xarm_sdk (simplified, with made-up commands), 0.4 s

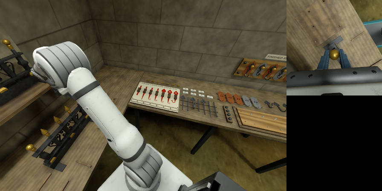R 643 5 261, -3 -26 -97, -100 7 1, 26. Base. Camera -21 89 774, 48 -53 -70, -74 -67 0
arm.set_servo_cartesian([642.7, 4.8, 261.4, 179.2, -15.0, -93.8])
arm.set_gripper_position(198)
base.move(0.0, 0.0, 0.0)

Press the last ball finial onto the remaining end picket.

arm.set_servo_cartesian([643.6, 8.2, 247.7, 179.2, -14.9, -93.8])
arm.set_gripper_position(0)
base.move(-0.2, 0.0, 0.0)
